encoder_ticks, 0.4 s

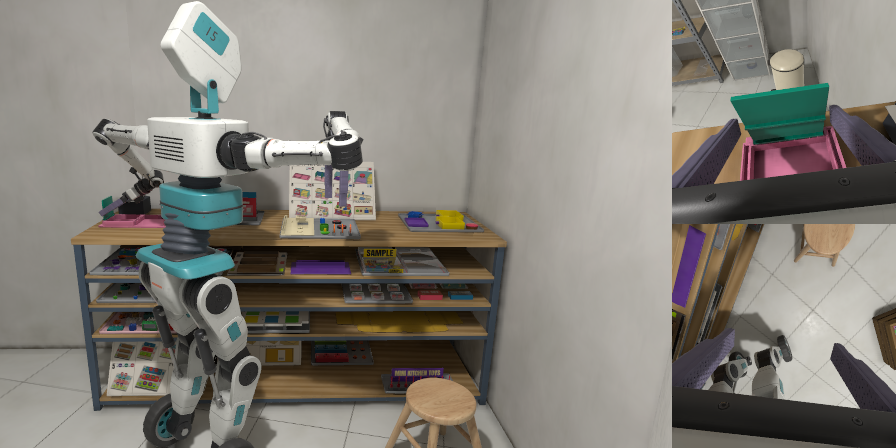R joints 102 76 -85 124 -78 103 -102, 348 -330 239, 0 0 -100, -48 -88 0, 128. L joints 69 103 -114 98 -133 89 146, 57 746 66, -58 61 -54, 72 69 0, 118. Torso joints 382. Base. Camera -847 -1344 565, 74 62 -26, 65 -76 2
3211,2915,1086,3455,1162,3214,885,128,2833,3225,750,3165,534,3059,3709,118,382,0,0,2048

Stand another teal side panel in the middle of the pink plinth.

3211,2916,1086,3455,1161,3214,885,128,2839,3229,779,3200,537,3106,3709,78,382,0,0,2048
